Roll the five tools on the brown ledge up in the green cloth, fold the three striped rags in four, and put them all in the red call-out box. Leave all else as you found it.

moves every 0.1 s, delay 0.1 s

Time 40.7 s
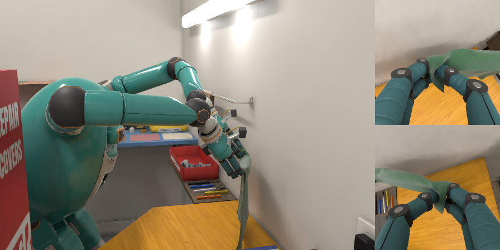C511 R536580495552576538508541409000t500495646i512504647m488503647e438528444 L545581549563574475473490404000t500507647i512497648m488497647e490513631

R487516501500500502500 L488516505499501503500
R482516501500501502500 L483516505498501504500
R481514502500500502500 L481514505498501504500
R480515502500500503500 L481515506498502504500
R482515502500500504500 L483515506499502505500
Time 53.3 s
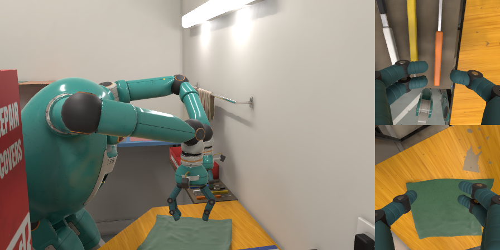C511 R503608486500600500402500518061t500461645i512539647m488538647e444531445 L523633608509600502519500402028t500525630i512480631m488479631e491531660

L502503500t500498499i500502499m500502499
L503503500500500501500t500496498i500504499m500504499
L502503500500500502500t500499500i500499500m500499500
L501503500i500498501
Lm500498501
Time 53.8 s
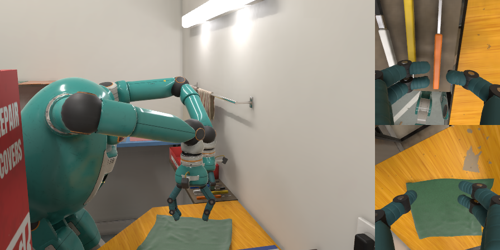C511 R503608486500600500402500518061t500461645i512539647m488538647e444531445 L524635608506600501520500402020t500520628i512483630m488482630e492533660

L501501500
hold
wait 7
Lt500502502i500498502m500498502
Lt500510509i500487511m500487511
Lt500532518i500467517m500467517
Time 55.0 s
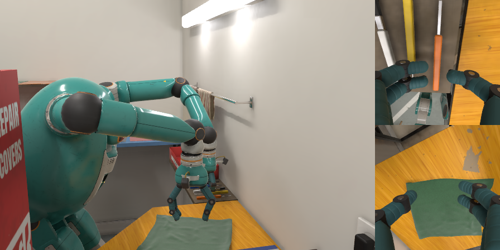C511 R503608486500600500402500518061t500461645i512539647m488538647e444531445 L524636608506600501520500402024t500521630i512480631m488480631e492534660

Lt500545514i500459513m500459513
Lt500537506i500465505m500465505
Lt500521500i500480500
Lt500512498i500489499m500489499
Li500493499m500493499
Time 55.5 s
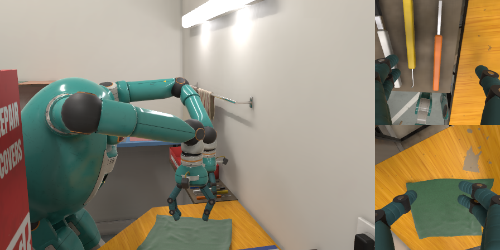C511 R503608486500600500402500518061t500461645i512539647m488538647e444531445 L524636608506600501520500402119t500569647i512433648m488433648e492534660

Li500496499
Lt500491499i500508499m500508499
Lt500488500i500512500m500512500
Lt500489499i500511499m500510499
Lt500491499i500511499m500510499
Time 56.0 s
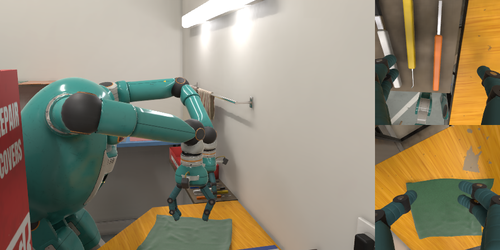C511 R503608486500600500402500518061t500461645i512539647m488538647e444531445 L524636608506600501520500402115t500567646i512435647m488435647e492534660

L500501500499500501500t500493500i500511500m500511500
Lt500494500i500512500m500512500
Lt500494500i500513500m500512500
Lt500493500i500512500m500512500
L501500500t500492500i500512500m500512500
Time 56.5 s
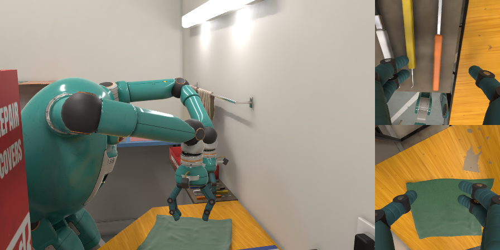C511 R503608486500600500402500518061t500461645i512539647m488538647e444531445 L524636608505600500520499402086t500555646i512452647m488451647e492534660

L501501500500500501500t500492500i500512500m500512500
Lt500491500i500512500m500512500
Lt500491500i500512500m500512500
Lt500491500i500512500m500512500
Lt500488500i500505500m500505500
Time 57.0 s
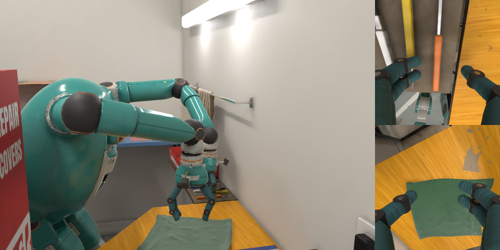C511 R503608486500600500402500518061t500461645i512539647m488538647e444531445 L525636608504600500520500402056t500543646i512470647m488469647e492535660

L500501500500500501500t500488500i500505500m500505500
L501501500t500488500m500504500
Lt500499500i500502500m500502500
Lt500494499i500506499m500507499
L500501500t500497500i500501500m500501500
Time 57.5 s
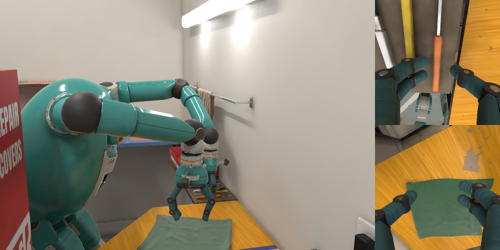C511 R503608486500600500402500518061t500461645i512539647m488538647e444531445 L525636608503600500520500402032t500528646i512478647m488478647e492535660

L500501500500500501500t500492498i500504499m500504499
Lt500498500i500498500m500498500
Lt500497499i500502499m500502499
L500501500t500500501i500498501m500498501
L501501500
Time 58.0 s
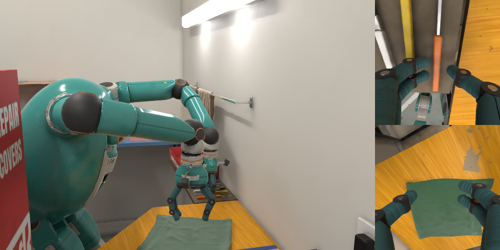C511 R503608486500600500402500518061t500461645i512539647m488538647e444531445 L525637608502600500520500402025t500522645i512481646m488481646e492536660

hold
L500501500500500501500i500499500m500499500
hold
hold
hold
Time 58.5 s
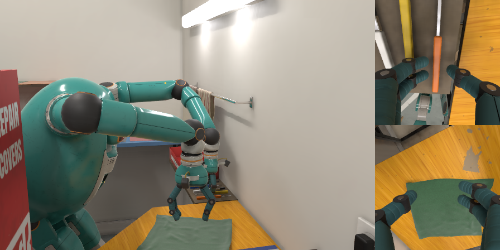C511 R503608486500600500402500518061t500461645i512539647m488538647e444531445 L525637608501600500520500402026t500522645i512479647m488479647e492536659

L500501501
L501501501499500501500
hold
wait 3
L500501500
hold
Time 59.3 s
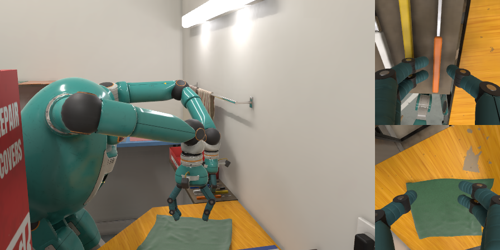C511 R503608486500600500402500518061t500461645i512539647m488538647e444531445 L525637608500600499520499402026t500522645i512479647m488479647e492537660

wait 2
L500501500
L500502500
L500504500e501500496
L501505500
L501504499
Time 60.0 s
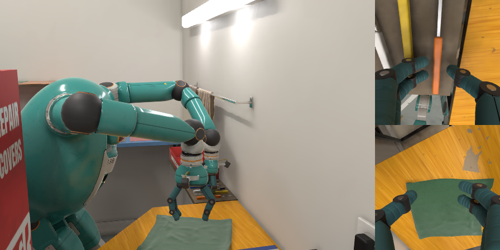C511 R503608486500600500402500518061t500461645i512539647m488538647e444531445 L525639608500600500520500402026t500522645i512479647m488479647e492537659

L499505500500500501500
L500504500
L500504500
L500504499
L500504500501500500500
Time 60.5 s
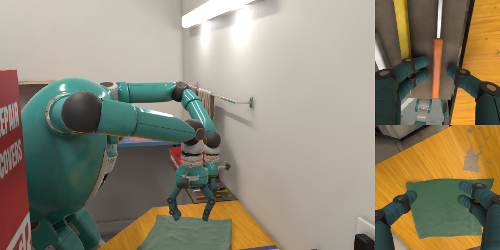C511 R503608486500600500402500518061t500461645i512539647m488538647e444531445 L525641608499600500520500402026t500522645i512479647m488479647e492539658

L500500500500500500500
hold
hold
hold
hold
hold
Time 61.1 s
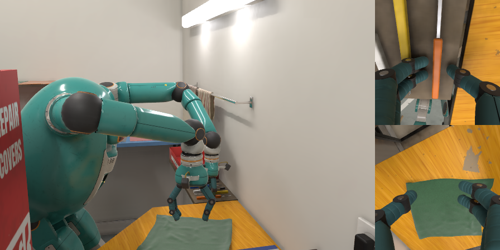C511 R503608486500600500402500518061t500461645i512539647m488538647e444531445 L525641608500600500520500402026t500522645i512479646m488479647e492539658

Lt500495500i500505500m500505500
hold
Lt500495500i500505500m500505500
Lt500495500i500505500m500505500
Lt500495500i500505500m500505500
Lt500495500i500505500m500505500
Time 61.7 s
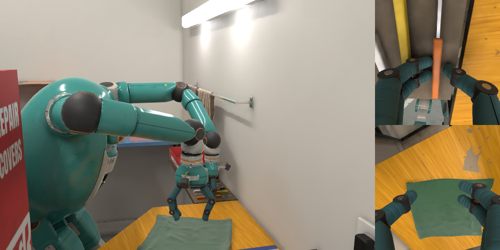C511 R503608486500600500402500518061t500461645i512539647m488538647e444531445 L525641608500600500520500402013t500515645i512485647m488485647e492539658

Lt500495500i500505500m500505500
Lt500498499i500501499m500502499
Lt500494497i500504498m500504498
Lt500490495i500507496m500507496
Lt500489495i500508497m500508497
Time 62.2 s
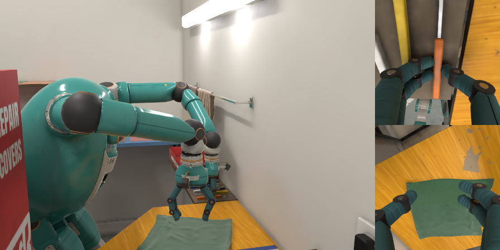C511 R503608486500600500402500518061t500461645i512539647m488538647e444531445 L525641608500600500520500402009t500513646i512487647m488487647e492539658

Li500508497m500508497
hold
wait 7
L500499500
L500497500
L500495500
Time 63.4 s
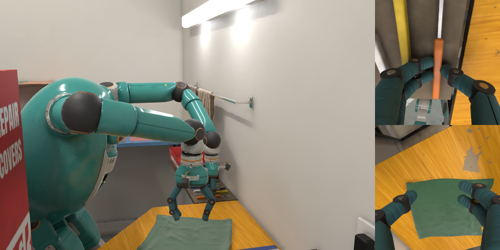C511 R503608486500600500402500518061t500461645i512539647m488538647e444531445 L525641608500600500520500402007t500512645i512488646m488488646e492539658

L500494500
L500493500
L500493500
L499493500
L499493499
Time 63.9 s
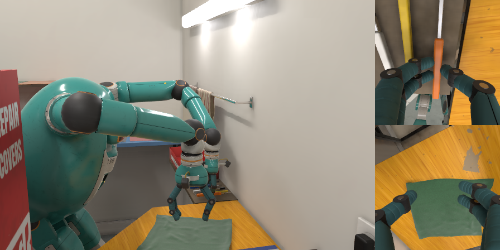C511 R503608486500600500402500518061t500461645i512539647m488538647e444531445 L525637608500600500520500402007t500512645i512488646m488488646e492537659

L498493499
L498493499
L497493498
L497493498
L497494498
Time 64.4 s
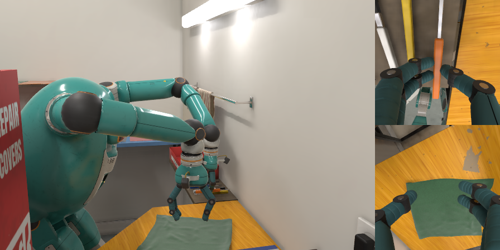C511 R503608486500600500402500518061t500461645i512539647m488538647e444531445 L524633607500600500520500402007t500512645i512488646m488488646e492534660

L497495498
L497496498
L498497498
L499498499
hold
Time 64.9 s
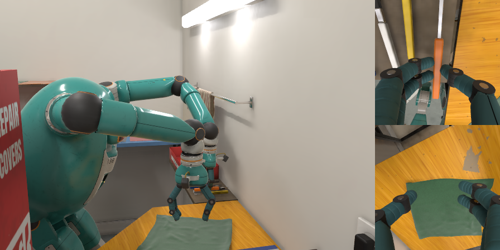C511 R503608486500600500402500518061t500461645i512539647m488538647e444531445 L523631606500600500520500402007t500512645i512488646m488488646e491532660

hold
hold
L498498496501498500500
L496497492501496500500
L494495486500494500500
L492494482500491500500
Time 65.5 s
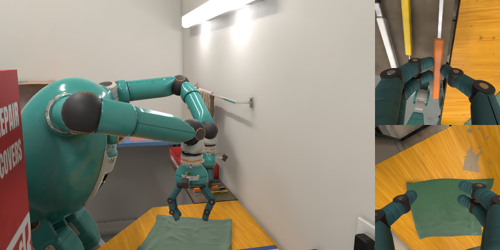C511 R503608486500600500402500518061t500461645i512539647m488538647e444531445 L521630604500600500524500403007t500512645i512488646m488488646e492531659

L490493479500490500500
L489493477500489500500
L489494475500488500500
L489495475500488500500e503494479
L489495476500489500500
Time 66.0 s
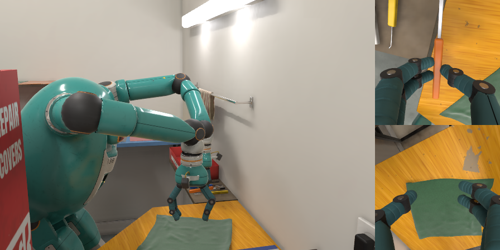C511 R503608486500600500402500518061t500461645i512539647m488538647e444531445 L516627593500600500541500409007t500512645i512488646m488488646e493529651

L489495475500489500500
L488497475500489500500
L488497475500488500500
L488498475500488500500
L488499475500489500500
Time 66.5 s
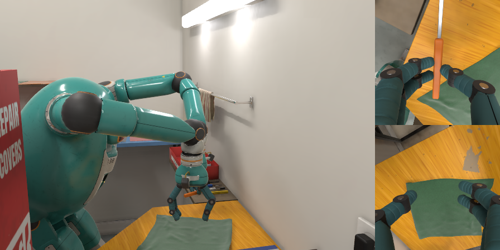C511 R503608486500600500402500518061t500461645i512539647m488538647e444531445 L509625578500600500562500422007t500512645i512488646m488488646e494527640

L488500474500489500500
L488500473500488500500
L486500471500488500500
L484501469500489500500
L483503467500489500500
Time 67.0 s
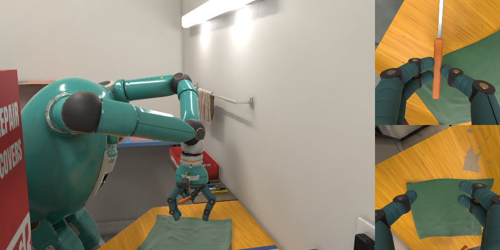C511 R503608486500600500402500518061t500461645i512539647m488538647e444531445 L502625563500600500578500437007t500512645i512488646m488488646e494528627

L482504466500489500500e493502465
L483504466500489499500e491501464
L483504466500488499500e491506467
L483506467500488500500
L484506469500489500500
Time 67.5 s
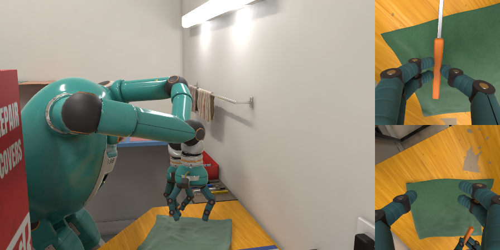C511 R503608486500600500402500518061t500461645i512539647m488538647e444531445 L493627544500600501590500455007t500512645i512488646m488488646e490530609

L485507472499489500500
L487508476499488500500
L490509481500488500500
L493510486500489499500
L496512492500492499500
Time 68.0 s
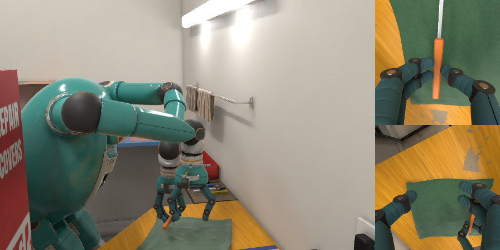C511 R503608486500600500402500518061t500461645i512539647m488538647e444531445 L486631531500600501597501476007t500512645i512488646m488488646e484536596

L499513497499494500500
L500515499
L501514500500499500500
L499509500
hold
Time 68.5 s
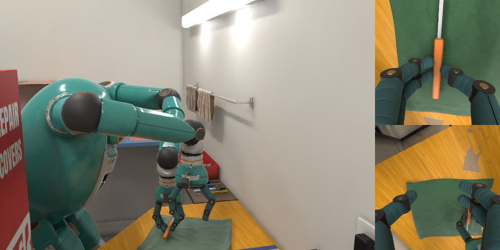C511 R503608486500600500402500518061t500461645i512539647m488538647e444531445 L485639530500600500599500483007t500512645i512488646m488488646e483541593

L500500500
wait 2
L500502500
L500504500
L500504500
L500504500
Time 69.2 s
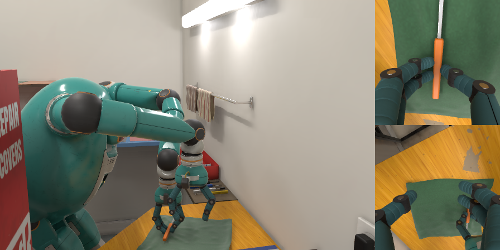C511 R503608486500600500402500518061t500461645i512539647m488538647e444531445 L485640530500600500599500483007t500512645i512488646m488488646e482542593

L500504500
L500504500
L500504500
L500500500
hold
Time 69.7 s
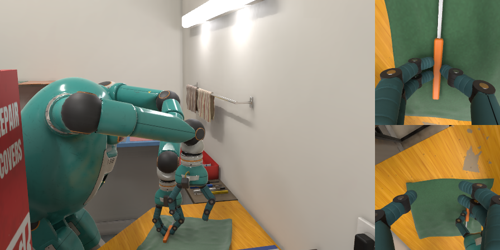C511 R503608486500600500402500518061t500461645i512539647m488538647e444531445 L485641530500600500599500483007t500512645i512488646m488488646e482543592

hold
hold
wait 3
L500500501
L500499501t500494497i500505498m500505498
Lt500501499i500499499m500499499
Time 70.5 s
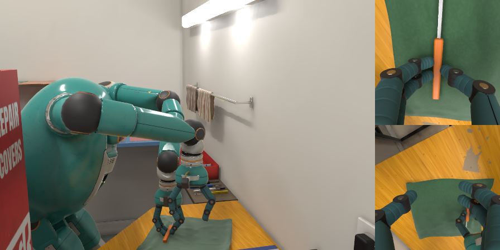C511 R503608486500600500402500518061t500461645i512539647m488538647e444531445 L485641530500600500599500483007t500512645i512488646m488488646e482543592

L500499500t500506500i500495500m500495500
Lt500506501i500494501m500494501
Lt500506501m500495501
Lt500503500m500498500
Lt500501500
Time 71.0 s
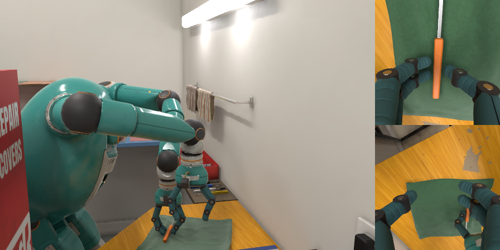C511 R503608486500600500402500518061t500461645i512539647m488538647e444531445 L485641530500600500599500483019t500518645i512482647m488482647e482543593

L500499500t500503500i500497500m500497500
L500493500
L501487500
L501482501
L502479503500501500500
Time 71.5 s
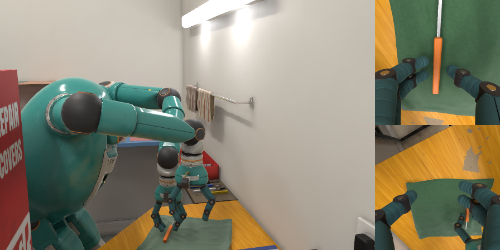C511 R503608486500600500402500518061t500461645i512539647m488538647e444531445 L485637530500600500599500483026t500522645i512479647m488479647e483541593

L504483506501505499500
L506488509502509499500
L507491514502511500500
L509492518501511500500
L511493523501511499500
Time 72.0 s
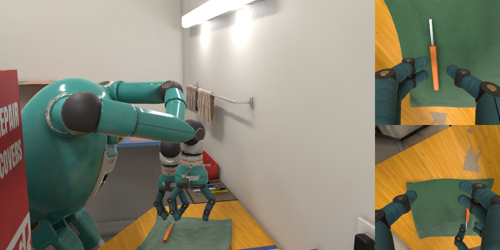C511 R503608486500600500402500518061t500461645i512539647m488538647e444531445 L488629535501600502595500470026t500522645i512479647m488479647e485534597

L512493527502511499500
L513494530502511499500
L514495532502511499500
L514496533502511499500
L515496534502511500500
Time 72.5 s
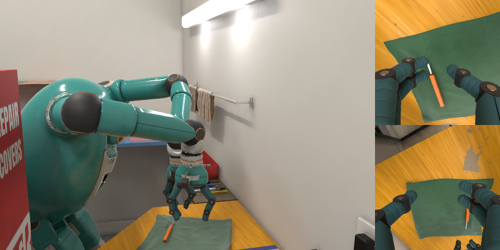C511 R503608486500600500402500518061t500461645i512539647m488538647e444531445 L495626551504600504587498451026t500522645i512479647m488479647e490528610

L515497535502511500500
L515498535502511499500
L514499533502511499500
L514499532502511499500e502493524
L513499531501511500500e501493524
